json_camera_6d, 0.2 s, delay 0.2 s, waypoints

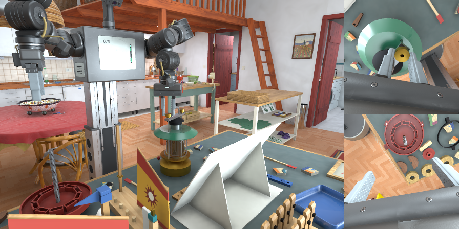R -386 -61 621, 0 97 24, 44 21 -87, 110. L -16 -7 883, 0 97 24, -99 -3 12, 27. Base. Camera 490, 0 -97 -24
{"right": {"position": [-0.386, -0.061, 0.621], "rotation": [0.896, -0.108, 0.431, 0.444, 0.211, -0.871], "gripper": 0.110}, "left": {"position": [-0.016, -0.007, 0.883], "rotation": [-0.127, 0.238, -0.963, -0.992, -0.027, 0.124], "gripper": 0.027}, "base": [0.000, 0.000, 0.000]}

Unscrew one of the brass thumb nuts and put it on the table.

{"right": {"position": [-0.387, -0.060, 0.621], "rotation": [0.896, -0.108, 0.431, 0.444, 0.212, -0.870], "gripper": 0.110}, "left": {"position": [-0.014, -0.008, 0.882], "rotation": [0.748, 0.154, -0.646, -0.664, 0.181, -0.726], "gripper": 0.000}, "base": [0.000, 0.000, 0.000]}
